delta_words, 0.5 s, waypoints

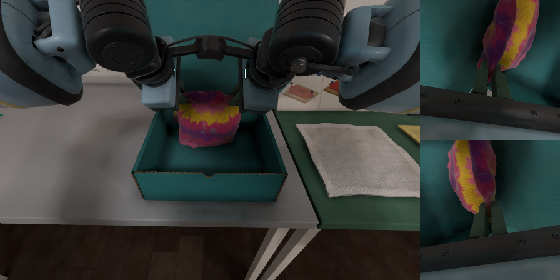R 55 206 364, -24 74 62, 0 -64 77, 7. L -62 204 370, 19 75 63, -1 64 -76, 8. Base. Head 0 42. Camera 363, 0 67 74, 100 0 0

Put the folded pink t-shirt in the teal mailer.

R left 1 down 48 near 61 tipnear 14 close 2 L left 1 down 48 near 61 tipnear 14 close 3 B500500500
